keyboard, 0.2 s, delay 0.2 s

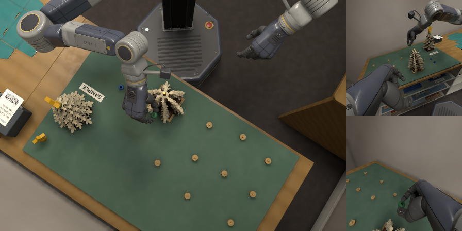R -65 946 116, 37 91 -21, -41 -5 -91, 9, tips 16 28 124, 16 60 126, 6 44 68, -10 41 61, -21 40 55. L 217 917 327, -37 91 17, 51 5 86, 30, tips 15 -15 124, 15 -78 125, 6 -44 74, -10 -40 67, -21 -39 59. Base. Camera 1173, 0 99 12, 100 0 0

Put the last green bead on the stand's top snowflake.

R> d4 r8 w22 q1 x9 L> x1
